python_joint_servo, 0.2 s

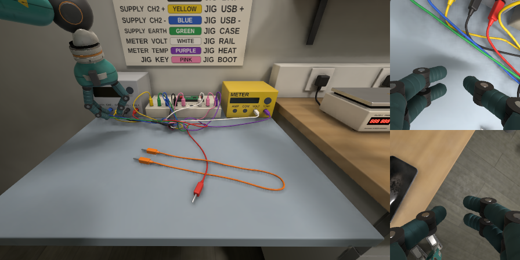R joints 74 84 -58 108 -101 98 -21, 451 -420 232, 14 -31 -94, -51 -84 20, 19, tips 0 -19 146, 12 18 147, -12 17 147. L joints 54 79 -55 99 -106 74 -11, 473 427 80, 18 11 -98, 70 -72 5, 18, tips 0 18 145, 12 -17 146, -12 -17 147. Torso joints 487. Base. Head 24 31. Camera 190 37 267, 78 35 -52, 41 -91 0
right.servo_j([1.294, 1.473, -1.008, 1.877, -1.761, 1.711, -0.367])
right.gripper.move(0.019)
right.move_thumb(0.000, -0.019, 0.146)
right.move_index(0.012, 0.018, 0.147)
right.move_middle(-0.012, 0.017, 0.147)
left.servo_j([0.936, 1.384, -0.961, 1.725, -1.850, 1.294, -0.198])
left.gripper.move(0.018)
left.move_thumb(0.000, 0.018, 0.145)
left.move_index(0.012, -0.017, 0.146)
left.move_middle(-0.012, -0.017, 0.147)
torso.move(0.487)
base.move(0.000, 0.000, 0.000)
head.move(0.418, 0.542)

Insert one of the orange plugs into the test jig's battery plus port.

right.servo_j([1.293, 1.474, -1.007, 1.876, -1.761, 1.709, -0.369])
right.move_thumb(0.000, -0.018, 0.145)
right.move_index(0.012, 0.017, 0.146)
left.servo_j([1.059, 1.208, -1.040, 1.783, -1.957, 1.553, 0.185])
left.gripper.move(0.019)
head.move(0.415, 0.544)
